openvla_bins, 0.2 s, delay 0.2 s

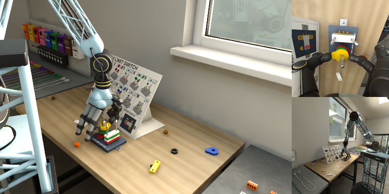R -172 118 1061, -3 91 42, -67 29 -68, 49, tips 0 -37 160, 30 108 169, 0 35 162, -30 108 169. Camera 636, 3 -90 -43

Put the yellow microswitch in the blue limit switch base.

128 122 125 128 128 128 83 128 128 128 128 129 126 128 128 128 128 129 128
